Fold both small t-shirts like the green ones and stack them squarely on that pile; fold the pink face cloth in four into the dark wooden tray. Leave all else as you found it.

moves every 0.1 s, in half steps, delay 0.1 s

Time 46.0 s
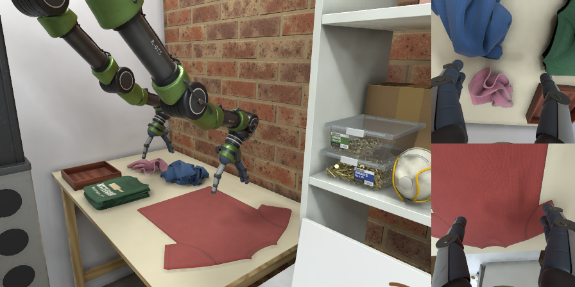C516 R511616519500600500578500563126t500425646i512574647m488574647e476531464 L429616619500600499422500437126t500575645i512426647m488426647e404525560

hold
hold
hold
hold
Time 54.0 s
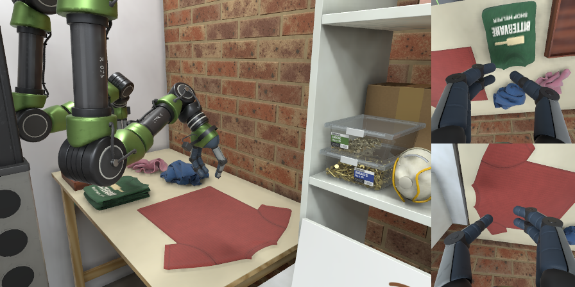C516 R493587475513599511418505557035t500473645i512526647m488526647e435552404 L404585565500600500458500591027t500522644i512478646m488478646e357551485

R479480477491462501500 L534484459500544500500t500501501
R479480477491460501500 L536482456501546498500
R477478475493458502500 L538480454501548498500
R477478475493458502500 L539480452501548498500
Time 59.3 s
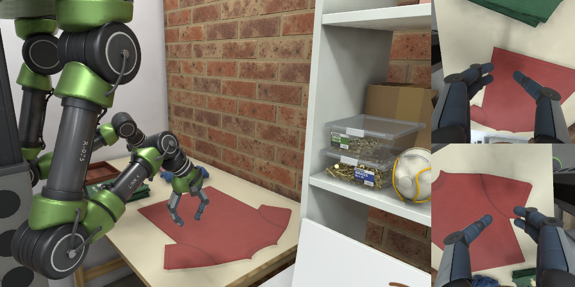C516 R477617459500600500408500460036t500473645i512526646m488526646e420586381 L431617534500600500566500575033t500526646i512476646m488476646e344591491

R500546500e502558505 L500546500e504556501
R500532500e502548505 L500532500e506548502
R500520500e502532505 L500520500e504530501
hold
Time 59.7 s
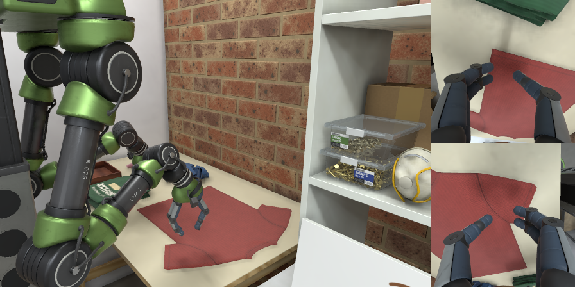C516 R477624459500600500408500460036t500473645i512526646m488526646e421596381 L431624534500600500566500575033t500526646i512476646m488476646e345600491

L498504499
hold
hold
R486510486500494500500 L500510496500504500500
R470520472500488500500 L498520493498508499500
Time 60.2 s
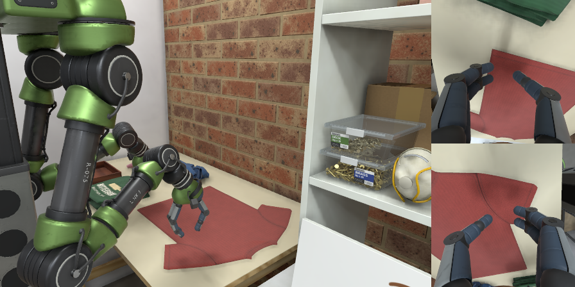C516 R477625459500600500408500460036t500473645i512526646m488526646e421597381 L431625534500600500567500575033t500526646i512476646m488476646e345601491

R457534461500484500500 L497534490498510499500
R452546457500482500500 L498546489500512500500
R458558463500486500500 L497556490500510500500
R470566472500490500500 L498564493500508500500
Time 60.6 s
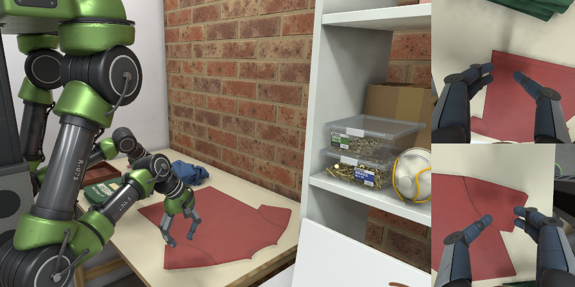C516 R472629454500600500412500453036t500473645i512526646m488526646e417592371 L431629533500600499570500571033t500526646i512476646m488476646e343601490

R483566483 L499566497
R490560492 L500560500
R495542496 L500542500
hold
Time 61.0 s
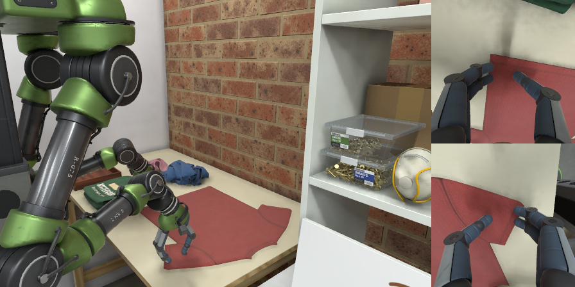C516 R468641450500600500414500450036t500473645i512526646m488526646e415587364 L431641532500600499572501569033t500526646i512476646m488476646e339599489

R498508499
hold
hold
hold
hold
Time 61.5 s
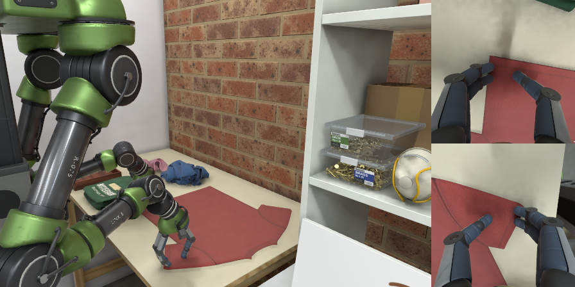C516 R468642450500600500414500450036t500473645i512526646m488526646e416586363 L431642532500600499572500569033t500526646i512476646m488476646e339599488

hold
R501500503
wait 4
R500502500 L500502500
R500504500 L500504500
R500506500 L500506500
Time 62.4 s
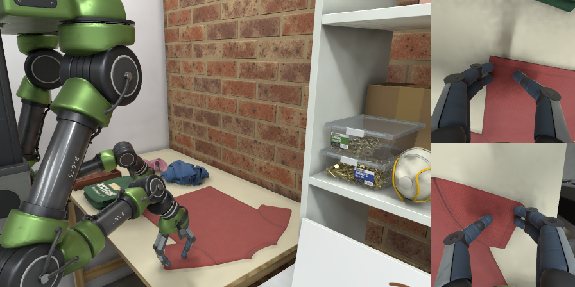C516 R468642451500600500414500450036t500473645i512526646m488526646e416587364 L431642532500600499572500569033t500526646i512476646m488476646e339599488

R500508500 L500508500
R500508500 L500508500
R500508500 L500508500
R500506500 L498508499
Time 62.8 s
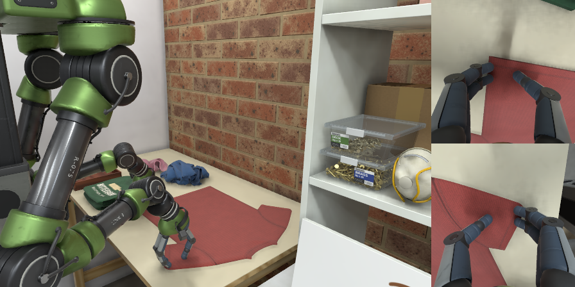C516 R468643451500600500414500450036t500473645i512526646m488526646e416587364 L431643532500600499572500569033t500526646i512476646m488476646e339599488

hold
Rm500500501
Rt500500501
Ri500501501
hold
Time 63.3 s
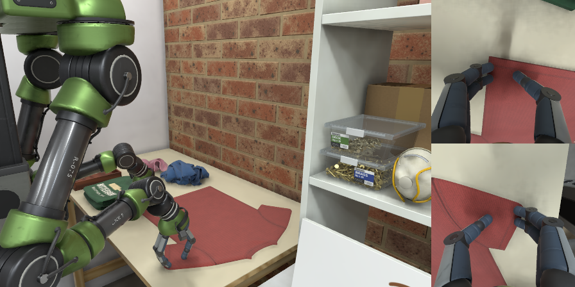C516 R468643451500600500414500450036t500473646i512526646m488526646e415587364 L431644532501600500572500569032t500525645i512476646m488476646e338599488

Lt500501500
Li500499501m500499501
R502506501t500506500i500495500m500495500 L499506502t500495500i500504500m500504500
R504504501 L503506503t500496500
R506504502i500495500m500495500 L504506506t500496500i500505500m500505500
R507504505t500506500i500495500m500495500 L504506506t500496500i500504500m500504500
R507504505t500506500i500495500m500495500 L504506506t500496500i500504500m500504500
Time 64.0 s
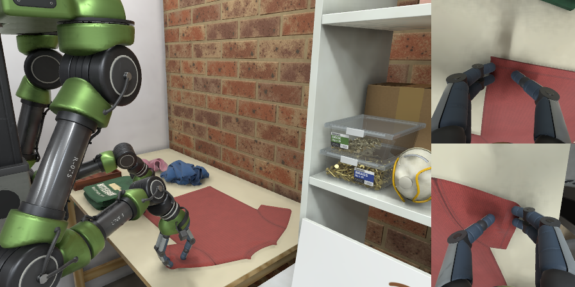C516 R468643451500600500414500450027t500478646i512522647m488522646e415587365 L431644532500600500572500569026t500522645i512479646m488479646e339599488

R507506505t500506500i500495500 L504506506i500504500m500504500
R508506503t500506500i500495500m500495500 L504506506t500496500i500504500m500504500
R506504502t500506500i500495500m500496500 L504506506i500504500m500504500
R506504502t500506500i500495500m500496500 L504506506t500497501i500504501m500504501
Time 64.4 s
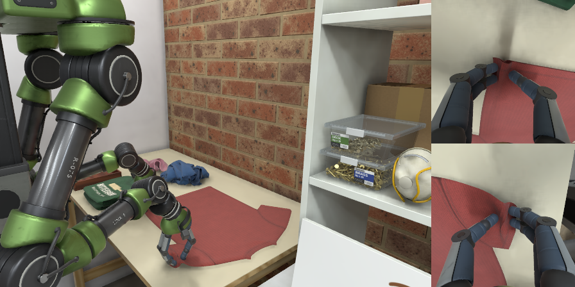C516 R470643452500600501414501450016t500484646i512517647m488517646e415588366 L432644533500600500572500569017t500518645i512484646m488483646e340600488

R505506504t500506500i500495500m500496500 L505506504t500497501i500504501m500504501
R507506505t500506500i500495500m500496500 L505506504t500497501i500504500m500504500
R507506505t500506500i500495500m500496500 L504506506t500496500i500505500m500505500
R506506502t500506500i500495500m500496500 L504506506t500496500i500505500m500505500
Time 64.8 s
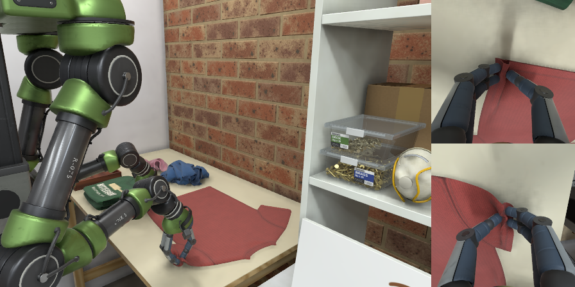C516 R471643452501600501414501450006t500490646i512512647m488513646e414589368 L433643534500600500572500569010t500514645i512488647m488487647e341600489

Rt500506500i500495500m500496500 Lt500496500i500505500m500505500
Rt500501500i500494500m500496501 Lt500496501i500506500m500505500
Ri500493499m500495500 Lt500496501i500506500m500506500
Ri500498499m500494500 Lt500495500i500506500m500506500
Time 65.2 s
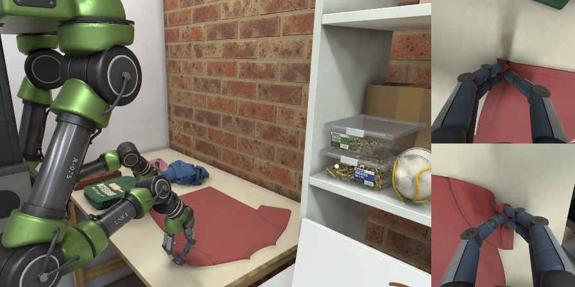C516 R472643453501600501414501450000t500494646i512509648m488510647e414589369 L433643534500600500572500569001t500510645i512492647m488492647e342600489

R500506500m500493499 Lt500500499i500507499m500507499
Rm500493499 Lt500491497i500508497m500507497
Rt500503499i500497499m500498499 Lt500479489i500517491m500516491
Rt500514493i500488495m500489495 L500506500t500469481i500524486m500524486
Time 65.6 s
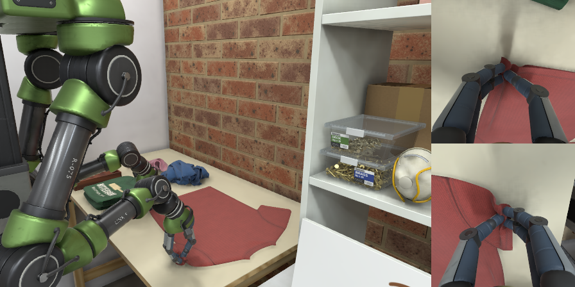C516 R471643452500600501414501450000t500493646i512508647m488506648e414589369 L433643534500600500572500569000t500510646i512495648m488495648e342600489

Rt500525485i500480490m500481489 Lt500468478i500526484m500526484
Rt500532478i500474485m500474485 Lt500468479m500525485
hold
Ri500475486
Rt500530479
R502502501
R505490504 L499500502
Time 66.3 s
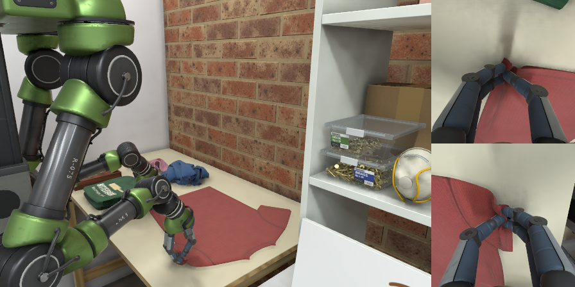C516 R471643453500600500414500450000t500495645i512507646m488505647e414589369 L433643534500600500572500569000t500507645i512496647m488496647e342600489

R510474508 L501494503
R515460512497500501500 L503488503500498500500
R519450513 L505484504
R523444519 L508480507
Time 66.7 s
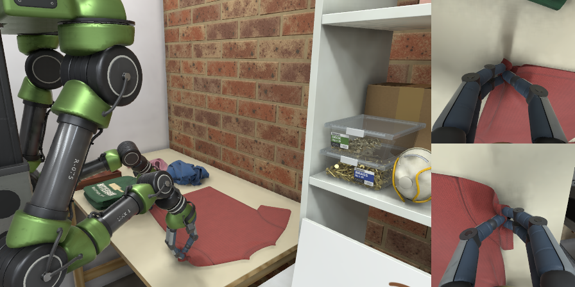C516 R473639454500600500414500450000t500495645i512507646m488505646e414590371 L434642535500600500572500569000t500507645i512496647m488496647e343601489

R528442523 L510480508
R535442528500502500500 L512480509500498500500
R540444532 L513480511
R546448536 L515482512
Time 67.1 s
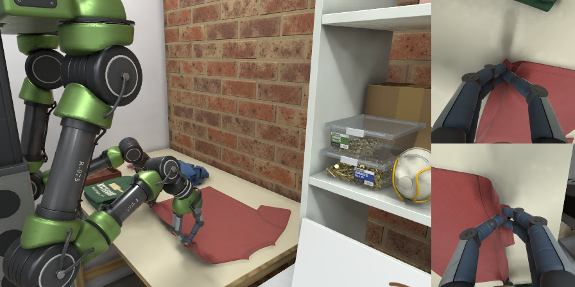C516 R477631457500600499414499450000t500495645i512507646m488505646e416595379 L435640536500600500572500570000t500507645i512496647m488496647e345601490

R549452539500502500500 L516482514500498500500
R553456541 L518484515
R553462541 L516488514
R549468539500502500500 L517490513500498500500
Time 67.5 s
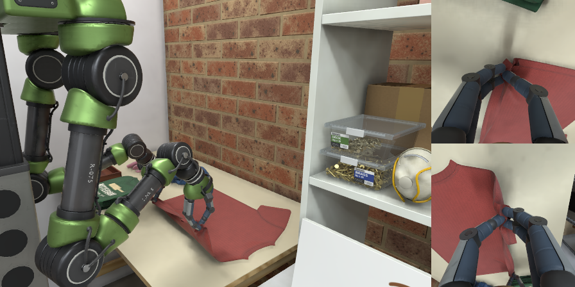C516 R486622464499600500413499451000t500495645i512507646m488505646e422601392 L438636538500600500571500571000t500507645i512496647m488496647e349603491

R546474536 L515492512
R543480535 L515494512
R538484531 L513496511
R527490520
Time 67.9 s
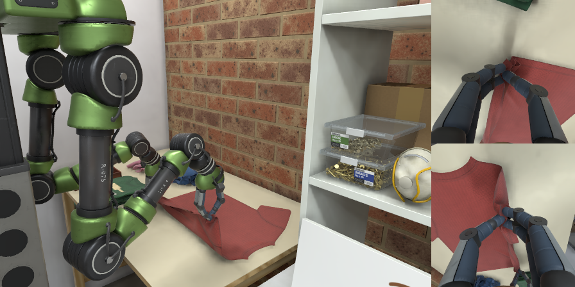C516 R494618470499600499413499451000t500495645i512507646m488505646e430604403 L441635541500600500570500571000t500507645i512496647m488496647e353604493

L503498503
hold
hold
hold
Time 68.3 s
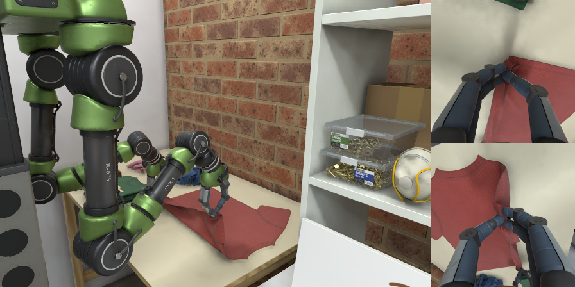C516 R497617472499600499413499452000t500495645i512507646m488505646e433605407 L442635541500600500570500571000t500507645i512496647m488496647e355604493

hold
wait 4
R508502507 L502498501
R520504516500502500500 L505498504502498501500
R532508524 L509500505
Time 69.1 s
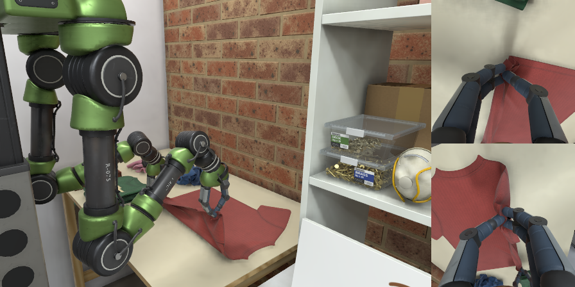C516 R497617473499600499413499452000t500495645i512507646m488505646e434605408 L442635541500600500570500571000t500507645i512496647m488496647e355604494

R538512529 L512502509
R541518534501500498500 L512504509500498500500
R544524536 L512504509
R544530536 L512506509500498500500
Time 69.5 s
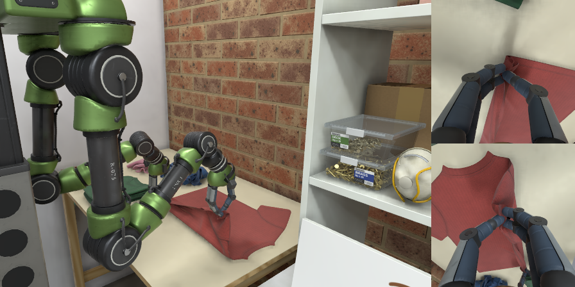C516 R503619477499600499412499452000t500495645i512507646m488505646e438606413 L444635543500600500570500572000t500507645i512496647m488496647e357604495

R544534536 L514506509
R543538535 L512508509
R541544532 L512510509
R536548528 L510512508
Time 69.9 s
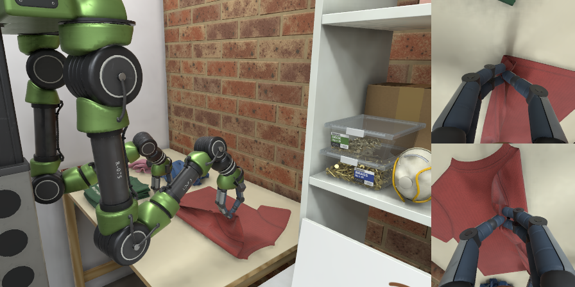C516 R510625483500600499412499452000t500495645i512507646m488505646e442606417 L446636544500600500569500572000t500507645i512496647m488496647e359605496

R532550524501502498500 L508514507
R525550520 L506514507
R520550516 L505514504
R517548513 L503514503
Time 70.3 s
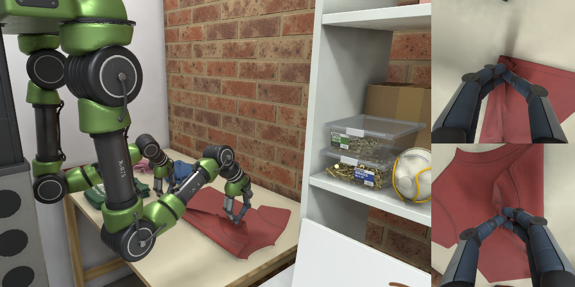C516 R516633488500600499412500453000t500495645i512507646m488505646e445605420 L448639546499600500569500572000t500507645i512496647m488496647e361605496

R513542511 L501514503
R508528507
R503514503 L500504500
hold
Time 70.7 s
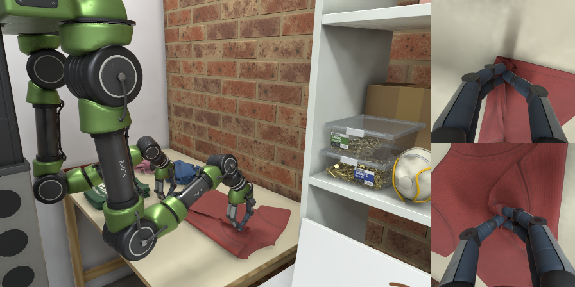C516 R518640490500600499412500453000t500495645i512507646m488505646e445605421 L448641546500600500569500572000t500507645i512496647m488496647e361605496

hold
hold
R500500500t500526482i500478488m500479488 L502500501t500473483i500522487m500521488
R504500501t500510493i500493495m500494495 L503500503t500489493i500506494m500506495
R506500502t500489499i500510499m500511499 L505500504t500509499i500488499m500487499
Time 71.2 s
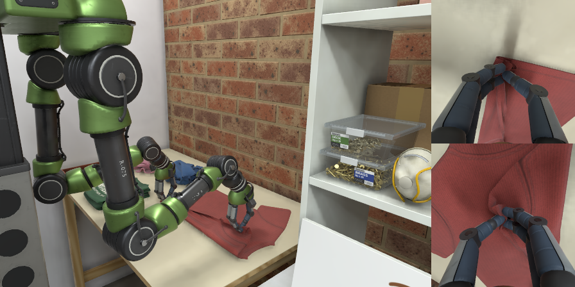C516 R518641490500600500412500453000t500495645i512507646m488505646e445605421 L448641546500600500569500572000t500507645i512496647m488496647e361605496

R506500502t500482501i500516501m500518501 L505500504t500517501i500482500m500483500
R505500504t500479501i500518501m500520501 L505500504t500520502i500481501m500480501
R505500504500498500500t500487501i500512501m500513501 L505498504t500516502i500488501m500487501
R505500504t500495500i500505500m500505500 L505498504t500505500i500495500m500494500
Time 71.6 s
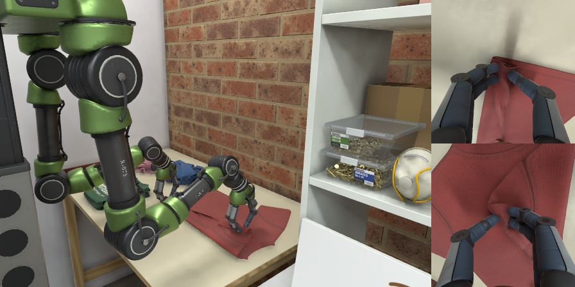C516 R520641491500600500412500453022t500480645i512519646m488519646e446605421 L449641547499600500569500572021t500520645i512481647m488482646e362605497

R505500504i500501500m500500501 L505498504m500499500
R505500504502500501500t500501500i500499500m500499500 L505500504t500498500i500501500
R505500504 L505500504501498498500
R505500504t500501501 L506500502t500499500
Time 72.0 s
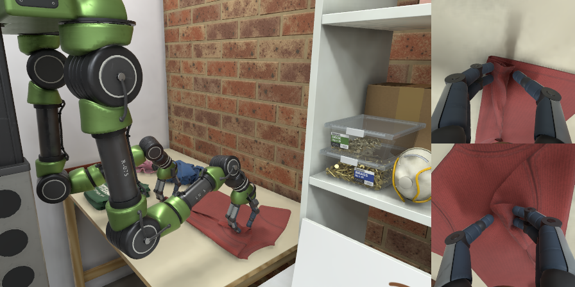C516 R521641492500600500412500452031t500475645i512524646m488524647e447605422 L450641548500600500569500572032t500525645i512476647m488476646e363605497

L504500501
R502500501 L502500501
hold
R500498500 L500498500
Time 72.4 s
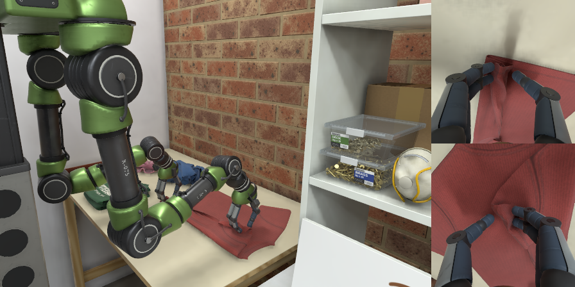C516 R521642492500600500412500452030t500476646i512523646m488523646e447605423 L451642549500600500568500573031t500524645i512477647m488477646e364605498

R500498500
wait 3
R505500504 L505500504500502500500
R513500511 L514502509
R519500518 L520502516
R522500521 L524502517
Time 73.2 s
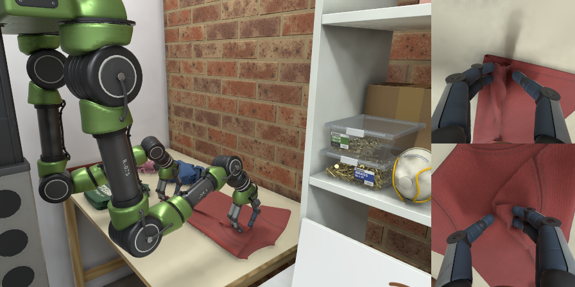C516 R522642493500600500412500452030t500476646i512523646m488523646e448605424 L452642549500600500569500573031t500524645i512477647m488477646e365605498

R526500522 L527500520
R531500526500502500500 L530500522
R534500530 L535498526500500500500
R537500533500504500500 L537500526
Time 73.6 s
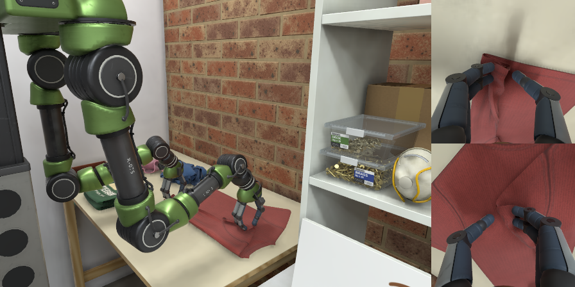C516 R527642497500600500412500453030t500476646i512523646m488523646e452604428 L457642553500600500569500572031t500524645i512477647m488476646e370606501

R539500533 L538498529500498500500
R539500533500504500500m500499500 L538498529
R539498533 L536500528500498500500
R536496530 L535498526500498500500
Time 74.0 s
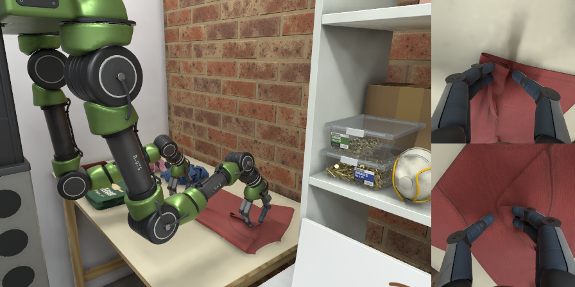C516 R533642502499600500411499454030t500476646i512523646m488524647e458602434 L463642557500600500568500573031t500524645i512477647m488476647e377605504

R531492526 L530492524
R528486523i500500501 L527486520500498500500
R523480519 L522480516
R520474516 L519476513500498500500
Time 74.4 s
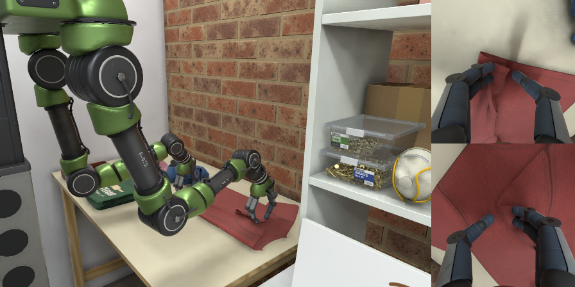C516 R539641507499600500411499455030t500476646i512523646m488523647e463600439 L468641561499600500568501574031t500524645i512477647m488476647e383605508

R517472513 L517472513501498498500
R514472509i500500499 L513472511
R509478505 L508480507500498500500
L503488503500498500500
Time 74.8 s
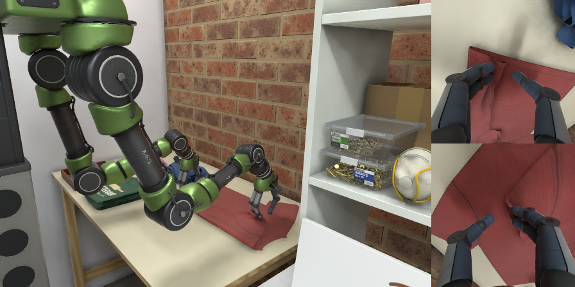C516 R542637510499600500411500455030t500476646i512523647m488523647e466598441 L472637564500600500567500574031t500524645i512477647m488476647e387604510

R500494500
hold
hold
hold
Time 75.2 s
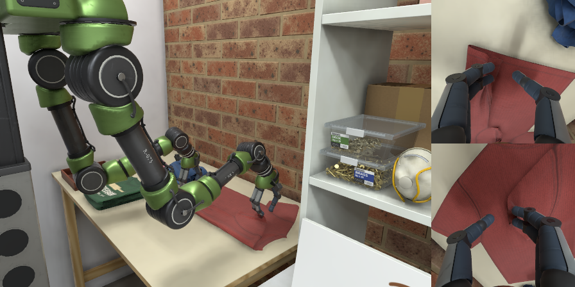C516 R542636510499600500411500455030t500476646i512523646m488523647e467598442 L472636564500600500566500575031t500524645i512477647m488476647e388604511

hold
R490504498 L496504494500506500500
R482510498498502499500 L492510488500512500500
R478518496 L490516488501512498500
R482520498501502498500 L491518490501510498500
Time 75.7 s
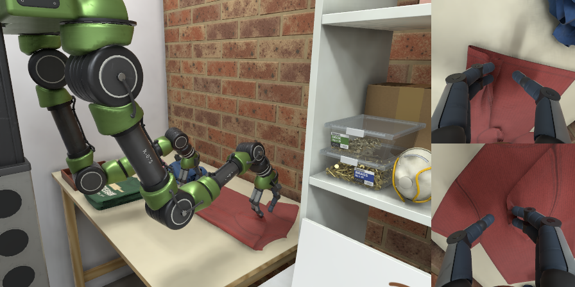C516 R542636510500600500411500455030t500476646i512523646m488523647e466598442 L472636564500600500568501574031t500524645i512477647m488476647e387604510

R487524500 L494524493
R492526499 L497526497
R494520498500500500500 L497520497
hold
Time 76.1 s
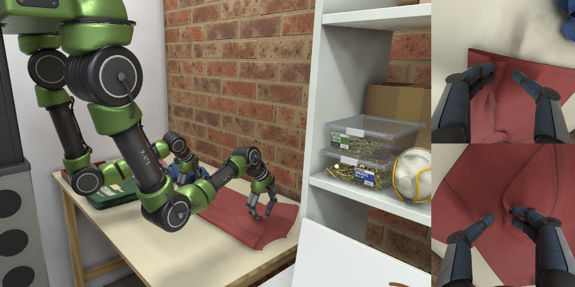C516 R539640510500600500410500456030t500476646i512523646m488523647e464599440 L471640563500600500571500570031t500524645i512477647m488476646e385604509

L498504499
hold
R498500499
hold
